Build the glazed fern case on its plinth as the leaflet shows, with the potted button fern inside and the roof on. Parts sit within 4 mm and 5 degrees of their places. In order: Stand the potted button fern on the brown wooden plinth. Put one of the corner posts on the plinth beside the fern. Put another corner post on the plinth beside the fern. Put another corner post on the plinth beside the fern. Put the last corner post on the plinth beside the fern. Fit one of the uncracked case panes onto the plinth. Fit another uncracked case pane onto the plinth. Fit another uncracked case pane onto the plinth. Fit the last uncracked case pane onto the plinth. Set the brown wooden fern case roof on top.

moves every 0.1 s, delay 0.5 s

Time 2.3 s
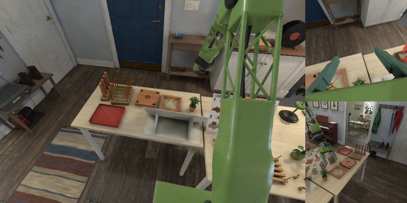C547 R593654476528572564596485475104e567513371

hold
R502501494501503500500
R506503486501509501500
R508504481502513501500
R509505480503516501500
R509506480503517500500
R509505481503518500500
R509504481503518500500
R509504482503518500500
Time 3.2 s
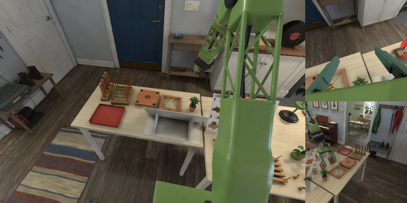C547 R596655471534571562592487464104e566513371

R508504482503519499500
R508504483503519499500
R508503482503518499500
R508503482503518499500
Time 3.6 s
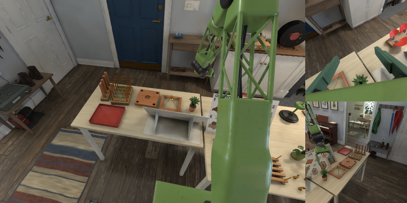C547 R599657463549568554580490441104e563513371

R507504482503518499500
R506505482503518498500
R507504480503518498500
R507504480503518498500
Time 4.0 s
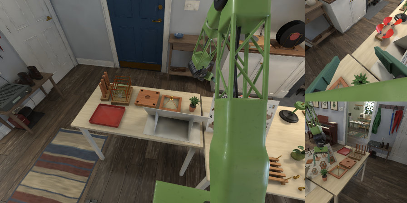C547 R603659455562566543561493421104e560515374

R508504479503518498500
R508505478502518498500
R507505478502515498500
R506504480502512498500
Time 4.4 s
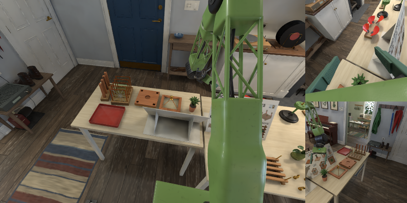C547 R606660447573562528538496408104e557518376

R504502487501508498500
R502501495
hold
hold
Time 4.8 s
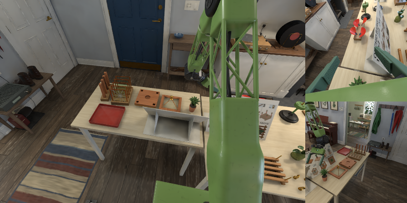C547 R609662437580560511514500401104e556521379

hold
B500504500
B500513500
B500527500
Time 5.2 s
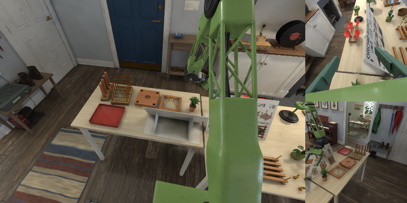C547 R610663434581558506507500400104e556522380

B500540500
B500549500
B500555499
B500558499
B500558499
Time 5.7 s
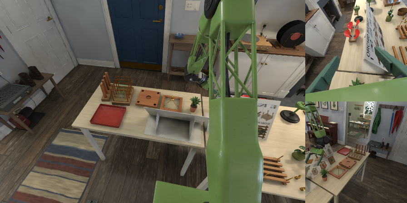C547 R610663434581558506507500400104e556522380

B500554500
B500546500
B500536500
B500524500
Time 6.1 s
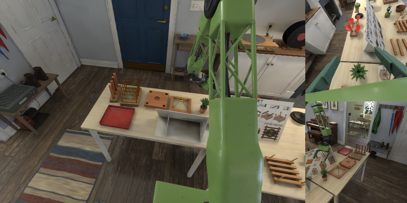C547 R610663434581558506507500400104e556522380

B500511500
hold
hold
hold
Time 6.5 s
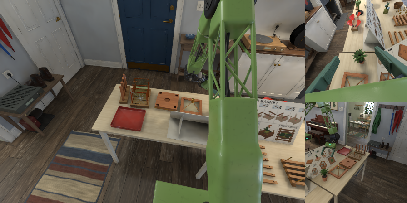C547 R610663434581558506507500400104e557522380

hold
hold
hold
R500501500
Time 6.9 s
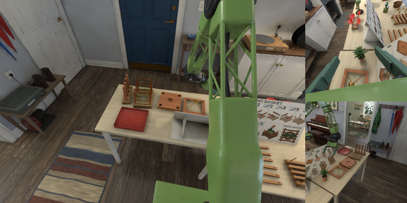C547 R610663434581558506507500400104e556522380

R500505500e500505500
R500511500e500511500
R500517500e500517500
R500522500e500521501
R500527500e500525503
R500524500e500524502
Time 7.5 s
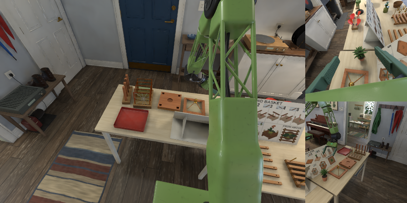C547 R610663434581558506507500400104e556523380

R500521500e500521500
R500519500e500520499
R500523500e500522501
R500521500e500521500
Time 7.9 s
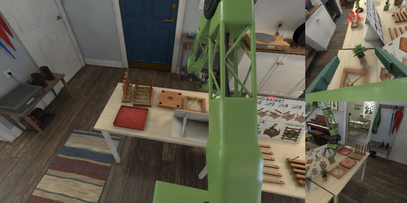C547 R610664434581558506507500400104e556524381

R500520500e500520499
R500521500e500521500
R500521500e500521500
R500521500e500521500
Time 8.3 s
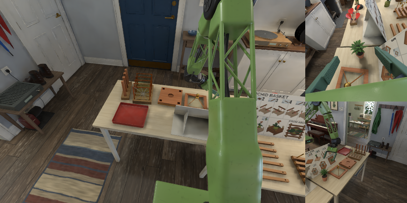C547 R610665434581558506507500400104e556525381

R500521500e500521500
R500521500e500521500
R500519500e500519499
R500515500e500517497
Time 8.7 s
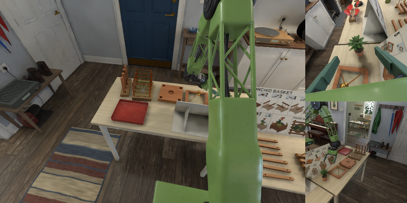C547 R610665434581558506507500400104e557525381

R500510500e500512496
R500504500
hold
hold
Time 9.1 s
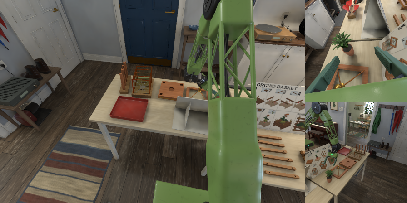C547 R610665434581558506507500400104e556524381

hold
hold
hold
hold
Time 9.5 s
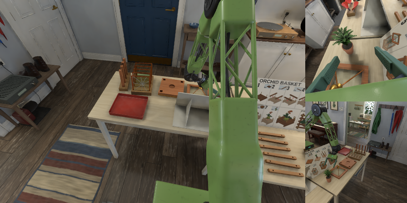C547 R610663434581558506507500400104e556522380

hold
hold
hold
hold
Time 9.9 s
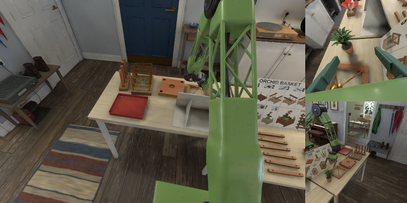C547 R610663434581558506507500400104e556522380

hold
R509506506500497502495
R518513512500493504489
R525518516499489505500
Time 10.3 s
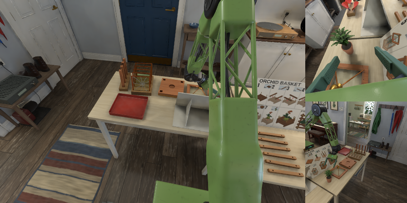C547 R610663434581558506507500400104e556522380

R525519518498487506491
R526520519498487507500
R526520518499488506500
R523518514500492504500
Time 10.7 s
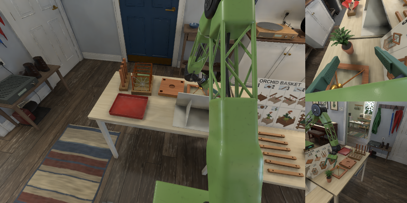C547 R613665436580560508510500401099e560523381

R520517510500496502500
R518517508
R518516507
R516515506
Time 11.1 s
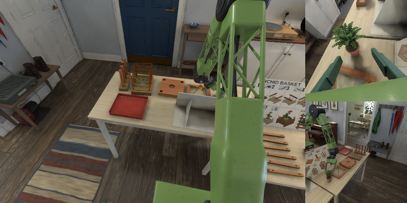C547 R624673444572567520528499404085e572527382

R513513505
R508508503
hold
hold
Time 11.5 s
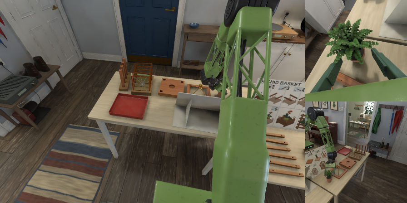C547 R632680448569569524533500406085e580533386

R499501500500500500461
R500500500
hold
hold
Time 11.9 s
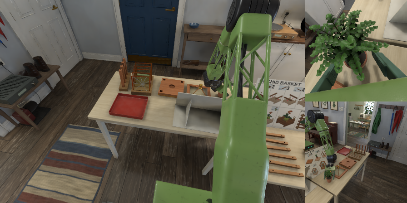C547 R637685450569569524533500406085e583536388

hold
hold
hold
hold
